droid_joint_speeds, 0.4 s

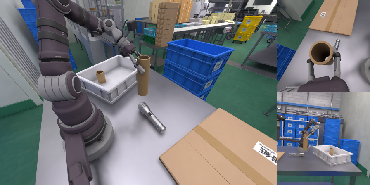R joints -66 27 -25 101 62 47 -128, 268 31 1021, 39 -65 -65, -86 -51 0, 45. Camera 47 -268 1197, 42 65 -64, 84 -54 0

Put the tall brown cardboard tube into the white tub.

[0.13, -0.09, 0.64, -0.22, 0.24, -0.27, -0.48, 0.61]
